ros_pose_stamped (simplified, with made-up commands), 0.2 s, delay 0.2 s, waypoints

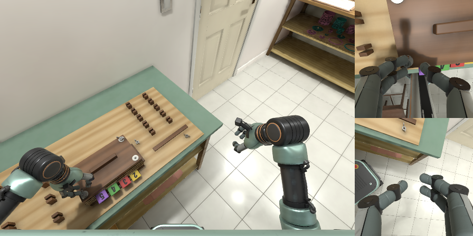R 440 -226 1065, 39 16 -91, 81 -53 26, 19, tips 0 -19 146, 12 18 147, -12 17 147. L 291 351 968, 0 0 -100, 52 -86 0, 19, tips 0 19 145, 12 -17 147, -12 -18 147. Base. Head 0 54. Camera 125 0 1641, 58 0 -81, 0 -100 0
right_pose: {position: {x: 0.4397, y: -0.2264, z: 1.0653}, orientation: {x: 0.848, y: 0.484, z: 0.216, w: 0.028}}
right_gripper: {position: 0.0193}
right_thumb: {thumb_x: 0.0000, thumb_y: -0.0190, thumb_z: 0.1458}
right_index: {index_x: 0.0115, index_y: 0.0175, index_z: 0.1468}
right_middle: {middle_x: -0.0115, middle_y: 0.0172, middle_z: 0.1468}
left_pose: {position: {x: 0.2910, y: 0.3508, z: 0.9682}, orientation: {x: -0.963, y: -0.269, z: -0.001, w: 0.000}}
left_gripper: {position: 0.0190}
left_thumb: {thumb_x: 0.0000, thumb_y: 0.0188, thumb_z: 0.1453}
left_index: {index_x: 0.0115, index_y: -0.0171, index_z: 0.1469}
left_middle: {middle_x: -0.0115, middle_y: -0.0175, middle_z: 0.1468}
base: {forward: 0.0000, left: 0.0000, turn_left: 0.000}
head: {pan: 0.000, tilt: 0.949}

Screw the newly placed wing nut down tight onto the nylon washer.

right_pose: {position: {x: 0.4397, y: -0.2264, z: 1.0648}, orientation: {x: 0.848, y: 0.484, z: 0.216, w: 0.028}}
right_gripper: {position: 0.0200}
right_thumb: {thumb_x: 0.0000, thumb_y: -0.0190, thumb_z: 0.1461}
right_index: {index_x: 0.0115, index_y: 0.0167, index_z: 0.1464}
right_middle: {middle_x: -0.0115, middle_y: 0.0173, middle_z: 0.1471}
left_pose: {position: {x: 0.2859, y: 0.3520, z: 0.9674}, orientation: {x: -1.000, y: 0.031, z: 0.000, w: 0.000}}
left_thumb: {thumb_x: 0.0000, thumb_y: 0.0185, thumb_z: 0.1461}
left_index: {index_x: 0.0115, index_y: -0.0177, index_z: 0.1464}
left_middle: {middle_x: -0.0115, middle_y: -0.0178, middle_z: 0.1470}
base: {forward: 0.0003, left: -0.0006, turn_left: 0.000}
head: {pan: 0.017, tilt: 0.951}
